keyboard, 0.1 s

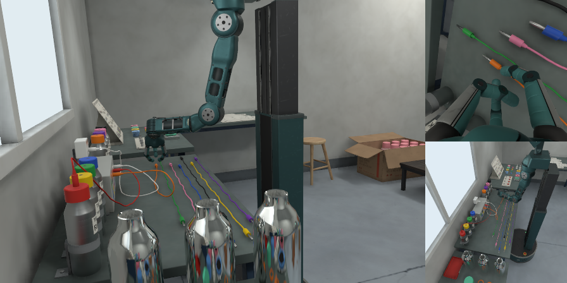R -293 392 1606, -9 89 45, 18 46 -87, 28, tips 0 30 107, 16 9 153, -16 9 153. Base. Camera 447, -1 20 98, 100 5 0

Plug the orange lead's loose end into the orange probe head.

> a1 f6 w5 q1 x1
